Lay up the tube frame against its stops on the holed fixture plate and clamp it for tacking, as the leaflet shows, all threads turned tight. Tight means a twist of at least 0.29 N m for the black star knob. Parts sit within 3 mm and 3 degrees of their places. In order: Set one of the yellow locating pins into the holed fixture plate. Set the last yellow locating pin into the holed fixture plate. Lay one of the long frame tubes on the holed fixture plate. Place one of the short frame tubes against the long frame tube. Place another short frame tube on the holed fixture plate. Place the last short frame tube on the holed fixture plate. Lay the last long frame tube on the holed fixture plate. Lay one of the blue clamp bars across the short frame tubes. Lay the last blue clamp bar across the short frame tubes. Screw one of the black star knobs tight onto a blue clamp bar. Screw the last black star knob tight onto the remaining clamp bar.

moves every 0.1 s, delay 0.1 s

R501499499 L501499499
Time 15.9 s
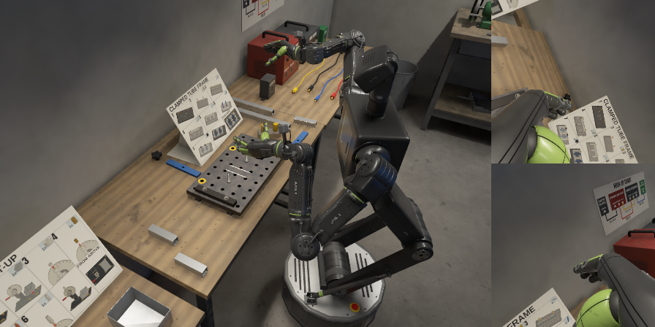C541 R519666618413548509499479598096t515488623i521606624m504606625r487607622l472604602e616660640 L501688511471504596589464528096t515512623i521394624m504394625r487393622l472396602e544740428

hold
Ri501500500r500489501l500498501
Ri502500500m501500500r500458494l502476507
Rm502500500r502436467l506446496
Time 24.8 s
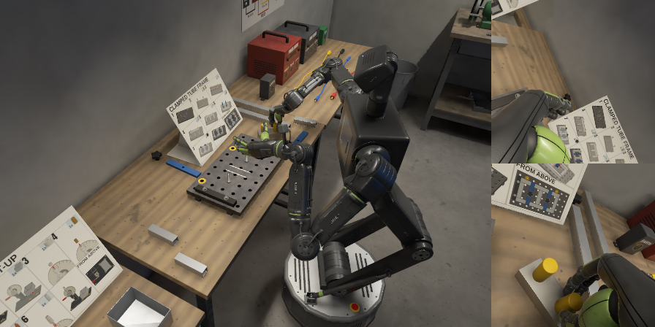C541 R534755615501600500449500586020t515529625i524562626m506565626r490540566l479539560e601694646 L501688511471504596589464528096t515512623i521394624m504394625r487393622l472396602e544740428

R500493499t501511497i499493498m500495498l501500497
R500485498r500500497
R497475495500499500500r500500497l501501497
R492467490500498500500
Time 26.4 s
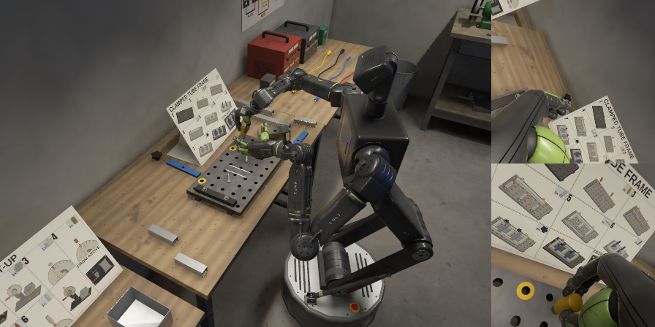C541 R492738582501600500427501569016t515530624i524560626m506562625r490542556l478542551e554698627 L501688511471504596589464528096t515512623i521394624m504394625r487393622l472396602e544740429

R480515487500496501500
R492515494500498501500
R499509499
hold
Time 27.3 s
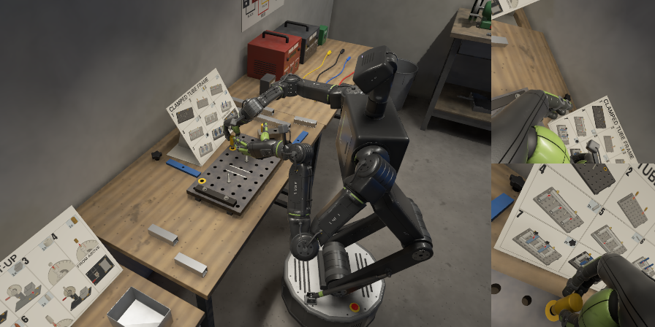C541 R482745576501600500422500563016t515530624i524560626m506562625r490543555l478542550e549702621 L501688511471504596589464528096t515512623i521394624m504394625r487393622l472396602e544740429

R502498500
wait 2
Rt503516495
hold
R501499500
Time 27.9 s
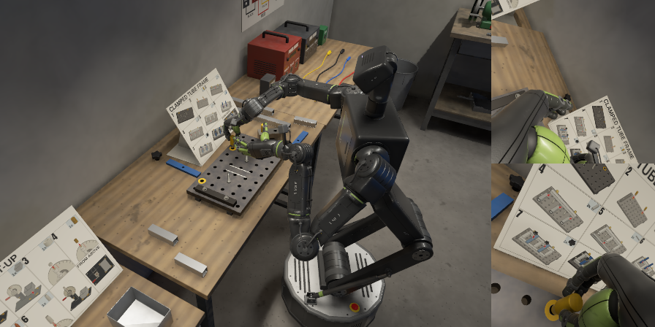C541 R482745576501600500423500563016t515530624i524560626m506562625r490543555l478542550e549702621 L501688511471504596589464528096t515512623i521394624m504394625r487393622l472396602e544740429

R500500500
R500502500
R501502500
R501502500
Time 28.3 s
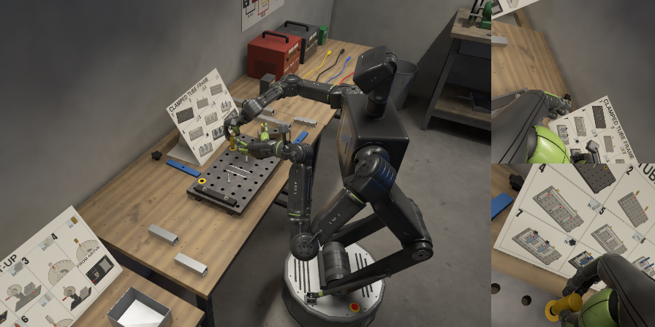C541 R482746576501600500422500563016t516530624i524560626m506562625r490543555l478542550e549702621 L501688511471504596589464528096t515512623i521394624m504394625r487393622l472396602e544740429

R501502500
R501503499
R501502499
R501501499
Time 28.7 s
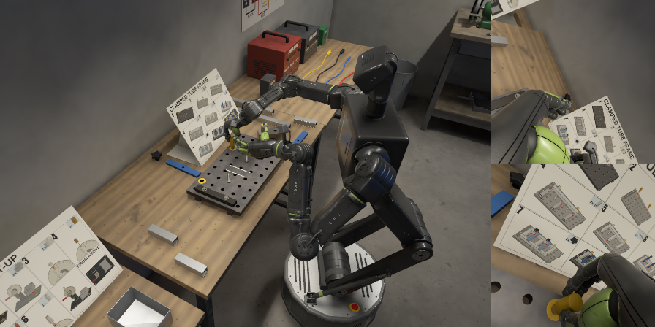C541 R482748576501600500423500563016t516530624i524560626m506562625r490543555l478542550e549703621 L501688511471504596589464528096t515512623i521394624m504394625r487393622l472396602e544740429

hold
R501499500
hold
hold
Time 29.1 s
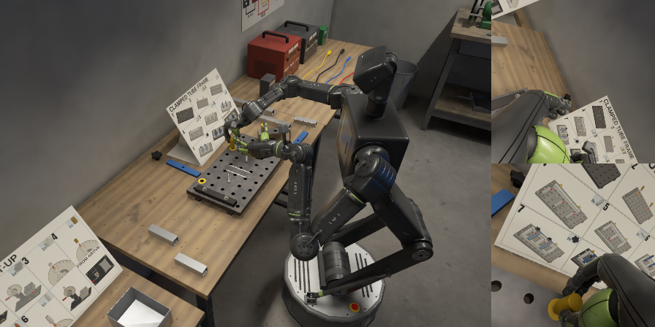C541 R482748576501600500422500563016t516530624i524560626m506562625r490543555l478542550e549703621 L501688511471504596589464528096t515512623i521394624m504394625r487393622l472396602e544740429

R501503499e499498499
R501507499
R501507500
R501505500
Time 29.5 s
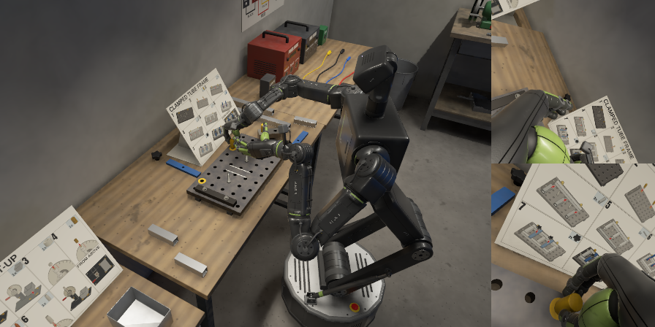C541 R482750576501600500422500563016t516530624i524560626m506562625r490543555l478542550e549703621 L501688511471504596589464528096t515512623i521394624m504394625r487393622l472396602e544740428

hold
hold
Rt498514496
Rt495510497i499497499m500491497
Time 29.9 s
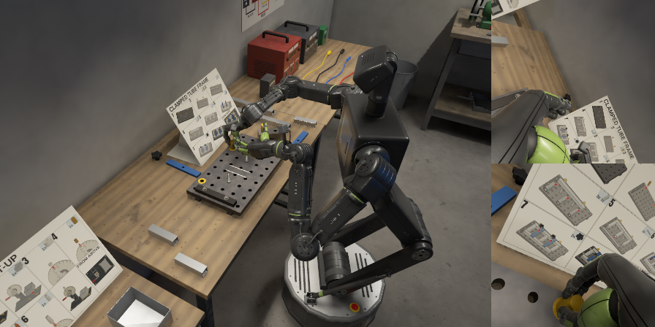C541 R482752575500600500422500563010t520534623i523555624m506563625r490543555l478542550e549704621 L501688510471504596589464528096t515512623i521394624m504394625r487393622l472396602e544740428

R504501503501500499500t495505499i500499500m500493498
R504500503t498501499i500499500m500497499
Rt500499500i500501500m500501500
R503500503t500496500i500503500m500503500
Rt499495501i500506500m500505500
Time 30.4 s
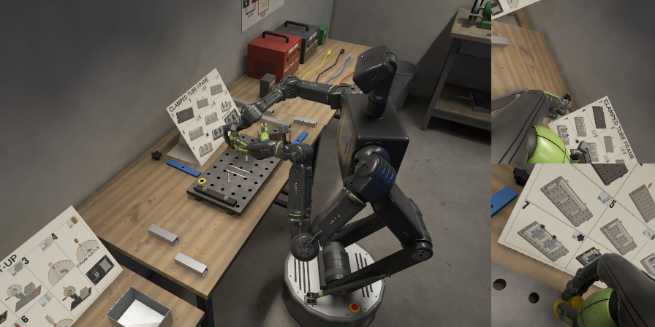C541 R482751575500600501422500563008t523537622i523554624m506564626r490543555l478542550e549704620 L501688510471504596589464528096t515512623i521394624m504394625r487393622l472396602e544740428

Rt495482501i500520500m500514499r500498504l500498504
Rt493479501i501522500m500510499l500499503
Rt493482501i500518501m500507500r500498507l501498506
Rt496495501i500505501m500501500l501499503
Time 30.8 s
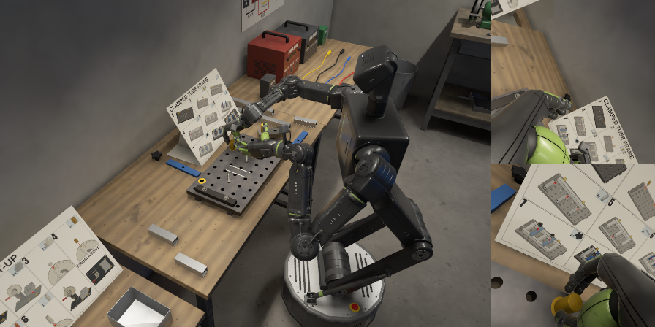C541 R482752576501600501422500563037t519522624i523572624m506576625r490542558l478540553e549704621 L501688511471504596589464528096t515512623i521394624m504394625r487393622l472396602e544740428

R500499498r500500502l500500502
Ri500497500r500500502l500500502
Rt500502500r500500502
hold
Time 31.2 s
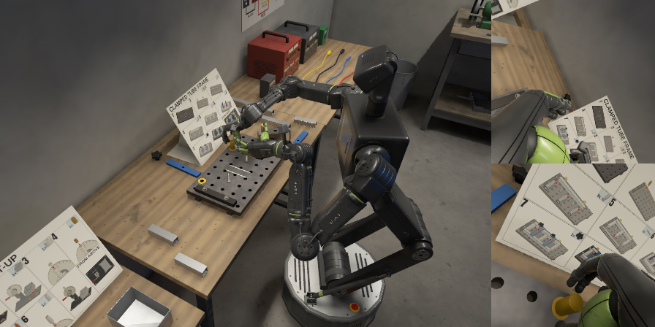C541 R482752576501600501422500563046t515516625i523577625m506577625r490541563l478540556e549704620 L501688511471504596589464528096t515512623i521394624m504394625r487393622l472396602e544740428

Rr500500502l500500502
hold
R502493501t500499500i500501500m500501500
R504482503r500499501l501500501
R511477510
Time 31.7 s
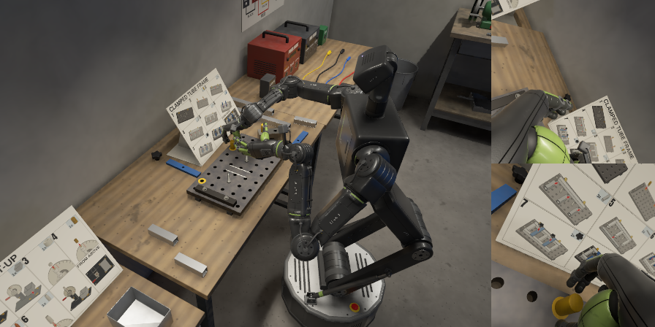C541 R482751576501600501422500563045t515517624i523577625m506577625r490541566l478539559e549704621 L501688511471504596589464528096t515512623i521394624m504394625r487393622l472396602e544740428

R522478520
R530485529
R534491533
R535495535
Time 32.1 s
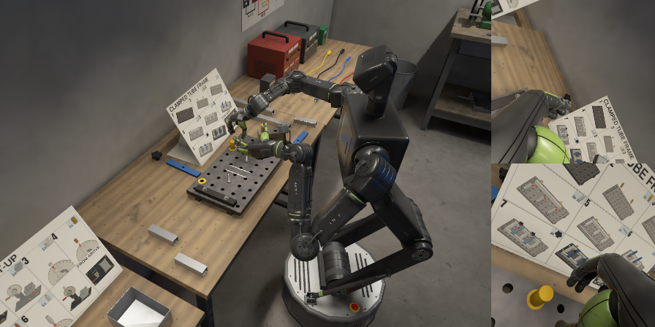C541 R490743584501600501422500563046t515516624i523577625m506577625r490540566l479539560e557700628 L501688511471504596589464528096t515512623i521394624m504394625r487393622l472396602e544740428

R535496534499500500500
R535496534e548490525
R535496534e549487521
R534499532
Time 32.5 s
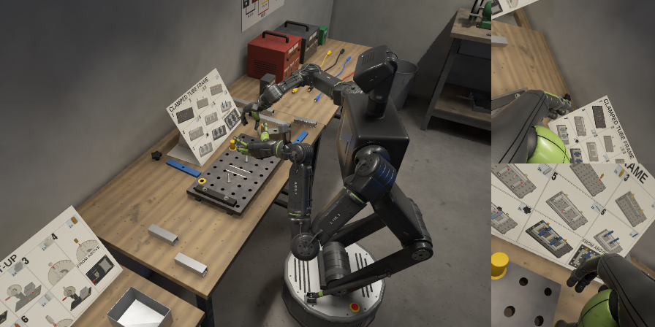C541 R503741597500600500422500563046t515516624i523577625m506577625r490540566l479539560e576697640 L501688511471504596589464528096t515512623i521394624m504394625r487393622l472396602e544740428

R532504530
R525509523
R514515513
R505514504
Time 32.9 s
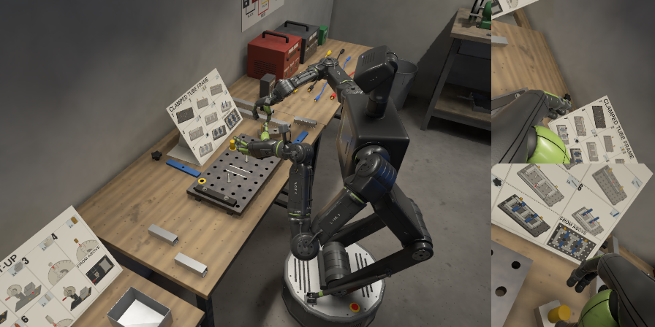C541 R518743612500600500422500563046t515516624i523577625m506577625r490540566l479539560e596693646 L501688511471504596589464528096t515512623i521394624m504394625r487393622l472396602e544740429

hold
hold
hold
hold
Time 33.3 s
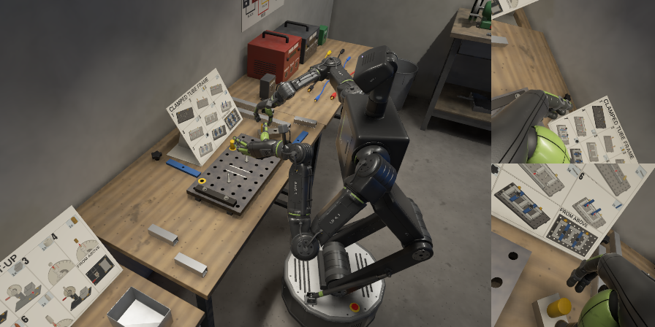C541 R519747613501600500422501563046t515516624i523577625m506578625r490540566l479539560e598693646 L501688511471504596589464528096t515512623i521394624m504394625r487393622l472396602e544740428

R501499499
Rt500505500i500496500m500495500
R502502499
R502506499500501500500t500505500i500496500
R502509499t500504500i500496500m500495500
R501510499t500504500i500496500
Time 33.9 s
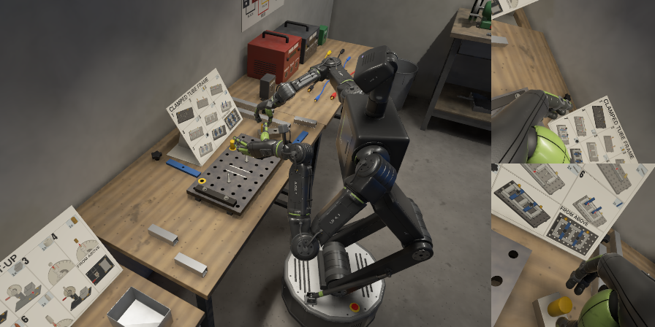C541 R519748613501600500423501563038t515521625i523574625m506573625r490540566l479539560e598693646 L501688511471504596589464528096t515512623i521394624m504394625r487393622l472396602e544740429

R501510499t500504500i500496500m500495500
R501510499t500505500i500496500m500495500
R501507499t500505500i500496500
R501504499t500505500i500496500m500495500
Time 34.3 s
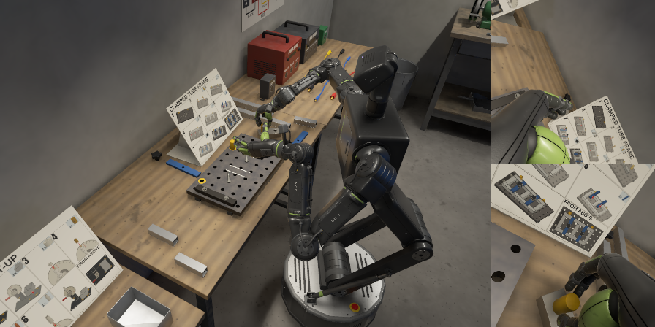C541 R520753613501600500423501564028t515525625i523569625m506567625r490540566l479539560e598694646 L501688511471504596589464528096t515512623i521394624m504394625r487393622l472396602e544740429

Rt500505500i500496500m500495500
Rt500505500i500496500m500501500
Rt499500500i500496500m500502500
Ri500496500
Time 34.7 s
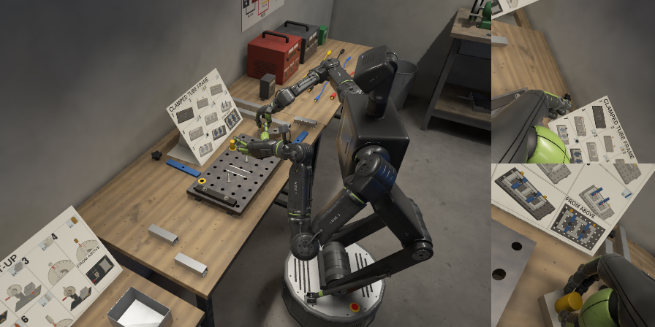C541 R520755613501600500423501564019t515530625i523564625m506564626r490540566l479539560e597695646 L501688511471504596589464528096t515512623i521394624m504394625r487393622l472396602e544740429

R501499499t500507498i500498499m500495499r500500499l500500499
Rt501513497i499497499m500493498r500500497l500500497
Rt501510498i499499499m500495499
Rt501510497i499497499r500500497
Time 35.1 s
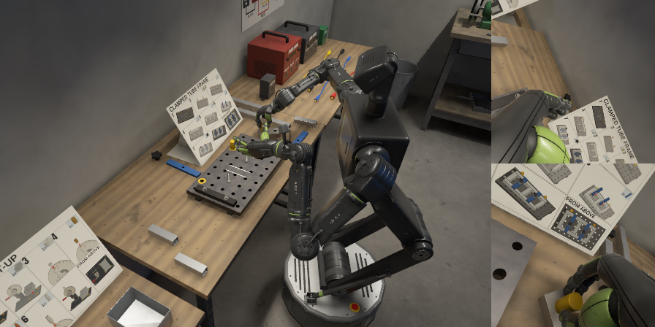C541 R520755613501600500423501564018t515531625i524563625m506564625r490540565l479539559e597695646 L501688511471504596589464528096t515512623i521394624m504394625r487393622l472396602e544740429

Rt501511497i500496499m500495498r500500497l501501498
R501498500i500495499m500494498r500500497l501501498
Rr500500497l501501498
Rt501512497m500493498r500500497l500500498
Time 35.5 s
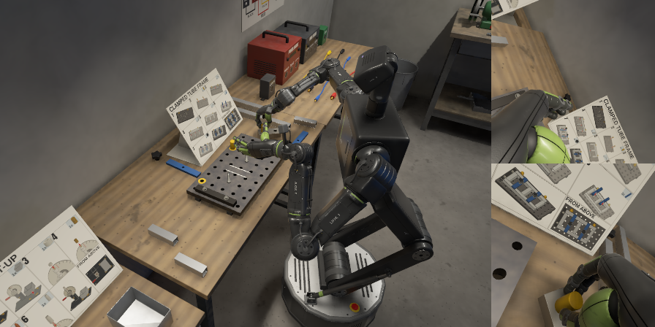C541 R520755613501600500423501564017t515532624i524563625m506564625r490540561l479540556e598695646 L501688511471504596589464528096t515512623i521394624m504394625r487393622l472396602e544740429

Rl500500498
Rt502512496i499495498r500501497l500500498
R501495498t502513496m499493497l500500498 L501499495498501501500
R501489498l500501498 L500498487494502502500
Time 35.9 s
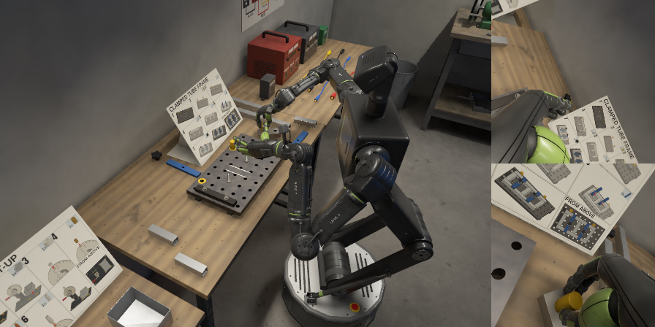C541 R520755613501600500423501564017t515532625i524563625m507564626r490540559l479540553e598695646 L501688511471504596589464528096t515512623i521394624m504394625r487393622l472396602e544740429

R498479496r499501499 L499498479490503502500
R495469491t501513496i499494498m500493497r499501499 L499498473486504503500
R488467481t501514495m500492497 L499498470484504504500
R481475470t501515495i499493498r500502499 L498498470483504504500
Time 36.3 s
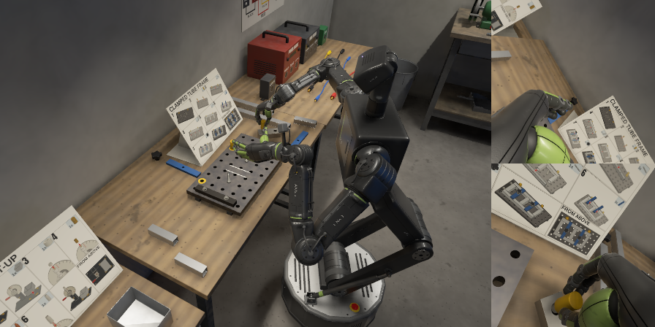C541 R519747612501600500423501564016t516532624i524563625m506564625r490541557l478541551e596694646 L501689503475517595591471529096t515512623i521394624m504394625r487393622l472396602e545735419

R474484461e447505486 L498498470482504504500
R471489458 L498498471483503504500
R471491457 L498498471483502503500
R472492457 L499498471483502503500
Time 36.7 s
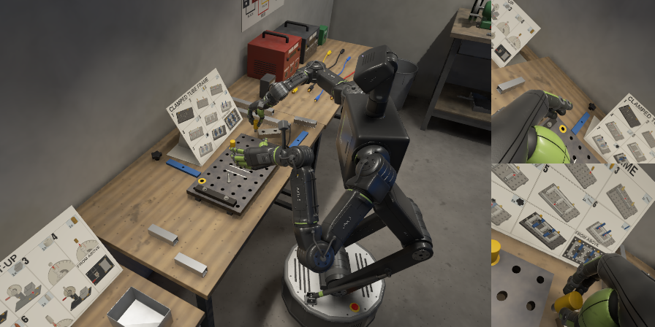C541 R508739597501600500423501564016t516532624i524563625m506564625r490543556l478541551e576696640 L499689491478539589594484530096t515512623i521394624m504394625r487393622l472396602e548725407

R471492457 L500498471482502504500
R471493457500499501500 L500498472482501504500
R471495457e459498464 L500498472483500504500
R471496458 L500498472483500504500
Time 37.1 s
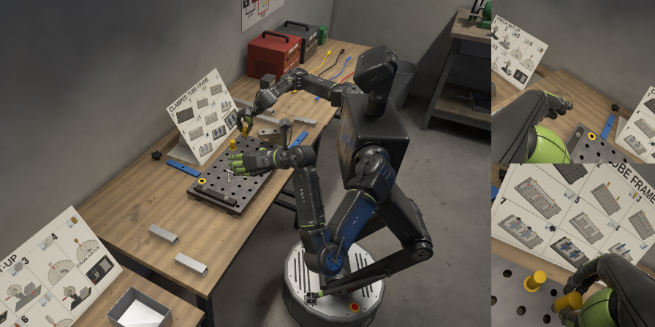C541 R495737578501600500423501563016t516532624i524563625m506564625r490543556l478541551e555698627 L498690478477560577595497530096t515512623i521394624m504394625r487393622l472396602e552716399

R470497458 L500498472482499503500
R470499458 L500498474482499503500
R470499459 L500499474483498504500
R470499459 L500499474483498504500
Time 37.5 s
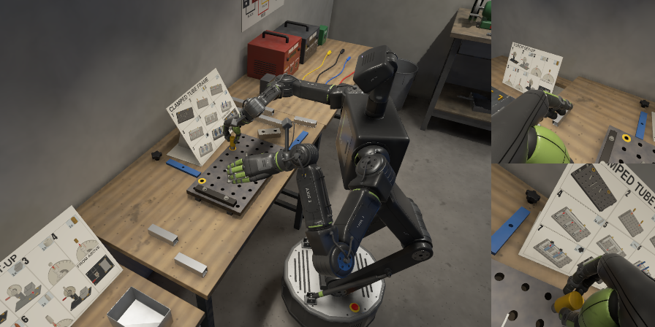C541 R482736560501600500422501563016t516532624i524563625m506564625r490543556l478541551e540698610 L498690465473577559595510530096t515512623i521394624m504394625r487393622l472396602e556709393

R470500460e479496454 L500499474483497504500
R470501460e482495452 L499499474483497504500
R470502460500500501500e485495449 L500500474483496504500
R469502460e488493445 L500500474483495504500
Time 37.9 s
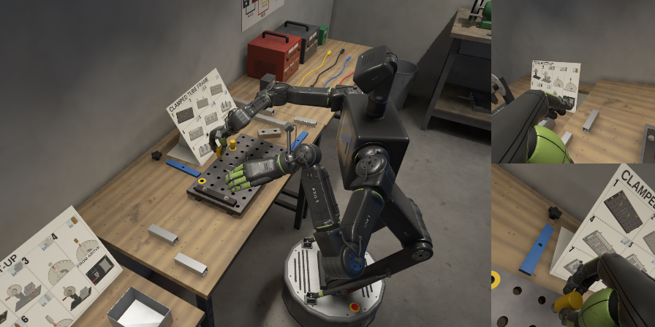C541 R468737542501600500422501563016t516532624i524563625m506564625r490543556l478541551e530697590 L496691452467587537593523529096t515512623i521394624m504394625r487393622l472396602e561704389

R470503462 L500499475483495504500
R474507465e496494444 L500499475483495504500
R480512474e500497454 L500500475483495504500
R489514486e502501473 L501501476484494503500
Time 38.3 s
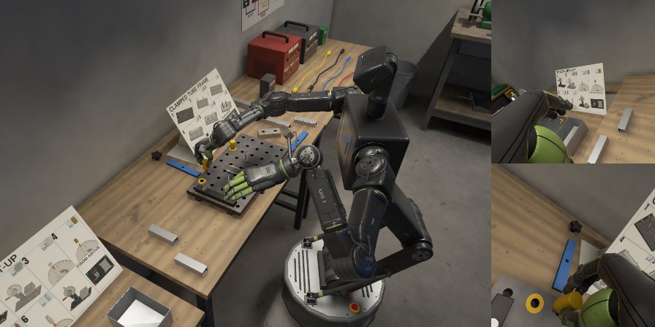C541 R455740525502600501423501563016t516532624i524563625m506564625r490543556l478541551e527694566 L495691440459591511589536528096t515512623i521394624m504394625r487393622l472396602e567700386

R496512496t500514495m500491496 L501500480486494503500
L500499486489496503500
L500499492494497502500
hold
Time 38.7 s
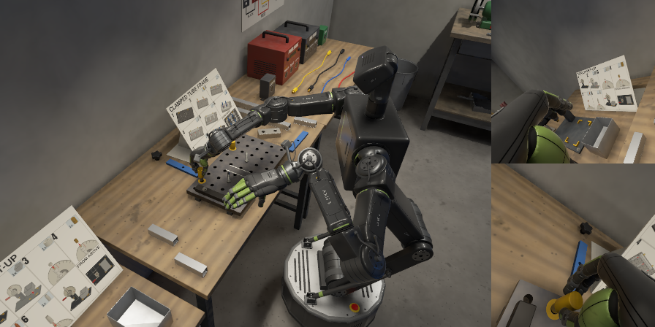C541 R452745521501600500422500563016t516532624i524562625m506564625r490543556l478541551e527695559 L495692429455589489585546527096t515512623i521394624m504394625r487393622l472396602e571698384

R501499501 L501499500499500500500
hold
L502498501
hold
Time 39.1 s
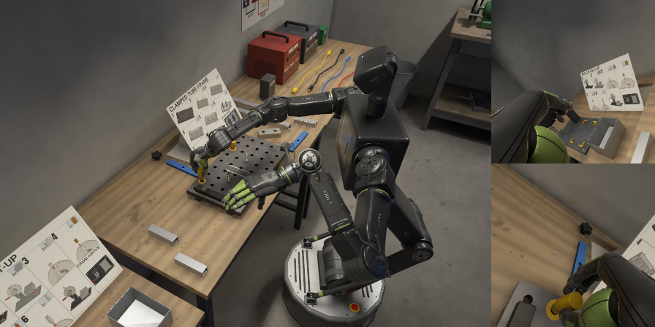C541 R452745521500600500422500563016t516532624i524562625m506563625r490543556l478541551e527695559 L495692428455588487584547526096t515512623i521394624m504394625r487393622l472396602e572698383

hold
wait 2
R502498502 L501498502
hold
hold
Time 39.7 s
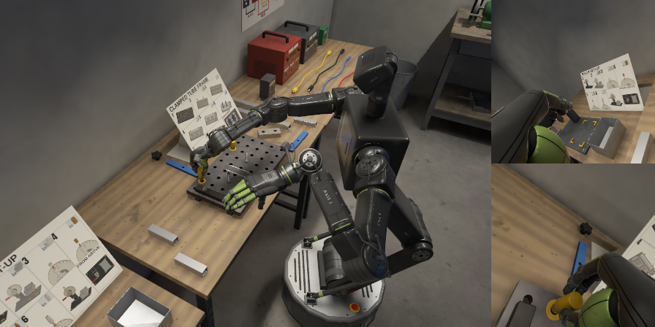C541 R452745521500600500422500563016t516532624i524562625m506563625r490543556l478541551e527695559 L495692428455588487584547526096t515512623i521394624m504394625r487393622l472396602e572698383

hold
R502500503 L502498501
R502501504501500500500
R502502503
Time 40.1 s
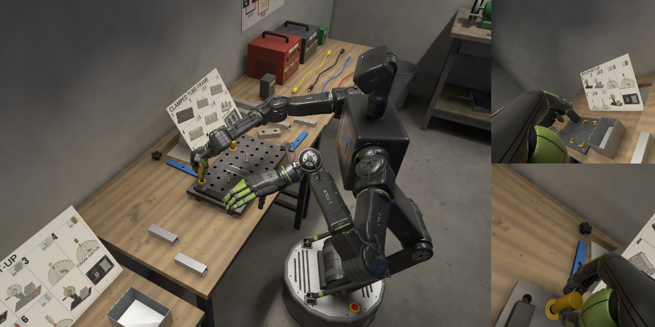C541 R452746522500600501422500563016t516532624i524562625m506563625r490543556l478541551e527695560 L495692428455588487584547526096t515512623i521394624m504394625r487393622l472396602e572698383

R502503501
R502504500
R501503501
R501502501
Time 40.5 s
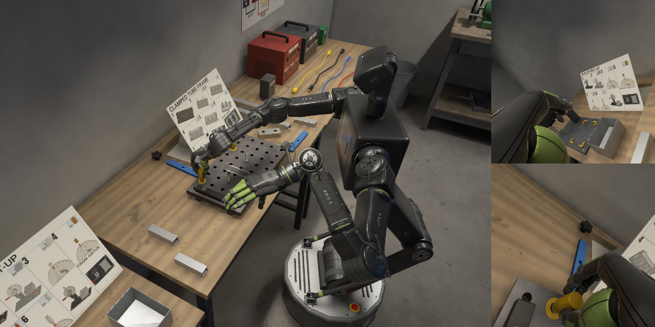C541 R452748522501600501422500563016t516532624i524562625m506563625r490543556l478541551e527696560 L495691428455588487584547526096t515512623i521394624m504394625r487393622l472396602e572698383

R501502501
hold
hold
hold
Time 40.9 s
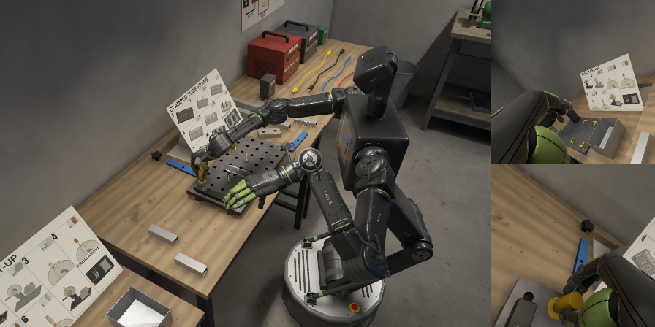C541 R452749522501600501422500563016t516532624i524562625m506563625r490543556l478541551e527697559 L495691428455588487584547526096t515512623i521394624m504394625r487393622l472396602e572698383

R502503501
R502507501
R501507502
R501504501
R502502501
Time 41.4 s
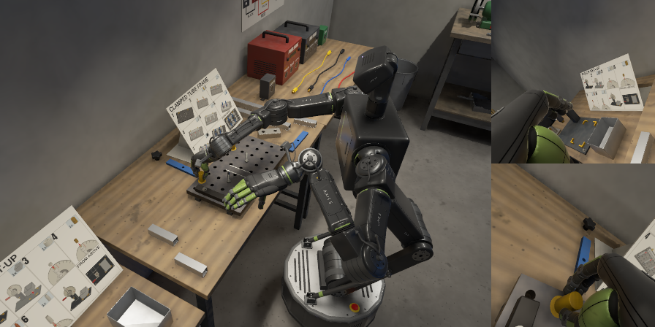C541 R452751522501600501422500563016t516532624i524562625m506563625r490543556l478541551e528698559 L495692428455588487584547526096t515512623i521394624m504394625r487393622l472396602e572698383

hold
hold
Rt500507498i499497499m500496498
R501499501t500499500i500499500m500499500
Rt500498500i500502500m500502500
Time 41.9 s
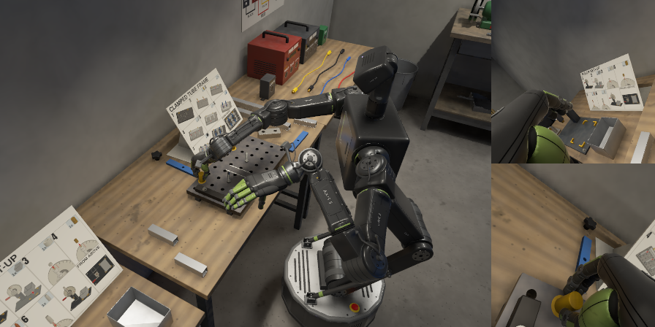C541 R452752522500600501422499563016t516532624i524562625m506563625r490543556l478541551e528699559 L495691428455588487584547526096t515512623i521394624m504394625r487393622l472396602e572698383

Rt500496500i500504500m500504500
R502498501t500490500i500512500m500511500r500499502l500499502
Rt499487500i500513500m500512500r500497503l500499504
Rt499490500i500509500m500508500r500498506l500499503
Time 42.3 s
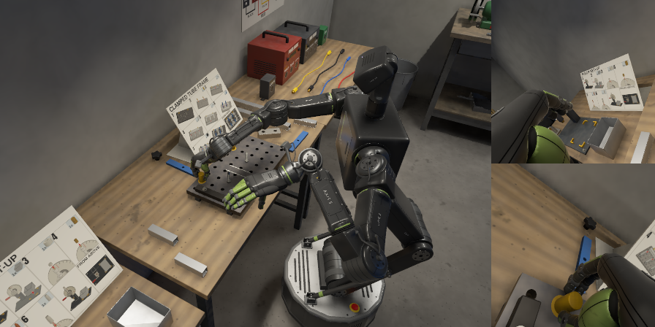C541 R452752522501600501422500563026t516527624i524567625m506568625r490543556l478541552e528699559 L495691428455588487584547526096t515512623i521394624m504394625r487393622l472396602e572698383

R501499501t500496500r500499503l501499505
R501497502t500496500i500504500m500504500r500500502
R503486505500501500500r500500502l501499504
R506474511499504501500t500497500l500500502
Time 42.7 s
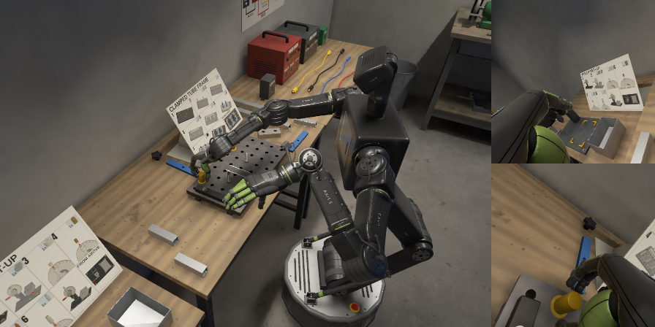C541 R452752522501600501422500563045t515517624i524577625m506577625r490541561l479540557e528699560 L495691428455588487584547526096t515512623i521394624m504394625r487393622l472396602e572698383

R514474525497509502500r500500502
R522480539495514503500r500500502l500500501
R526486548495517504500r500500502e504498553
R526491549495517504500r500500502e508498551
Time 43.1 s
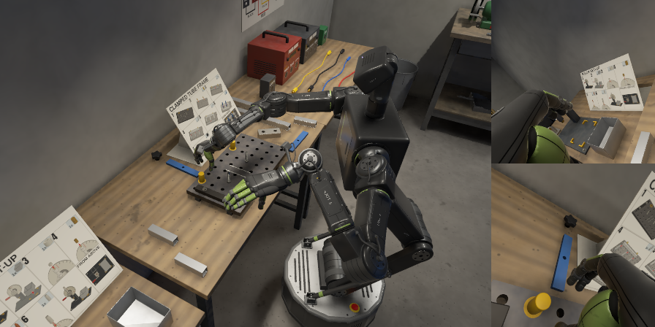C541 R457742531497600498431500572051t515514624i524579625m506580625r490540564l478539559e527696573 L495692428455588487584547526096t515512623i521394624m504394625r487393622l472396602e572698383

R526493549495517504500r500500502e512503549
R527493549495518504500e514506545
R525494550496517504500e516499543
R523496552497516504500e518487542
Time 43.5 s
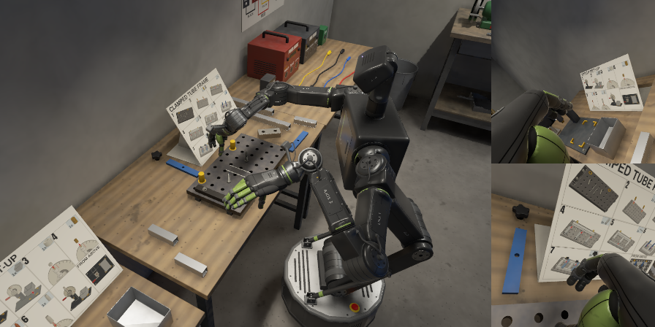C541 R468739552488599492452502587051t515514624i524579625m506580625r490540566l479539560e532696595 L495691428455588487584547526096t515512623i521394624m504394625r487393622l472396602e572697383

R522497553498516505500e521485541
R521499553498515504500e524493539
R519501553498515504500e525499535 L501499501
R518501554499514504500
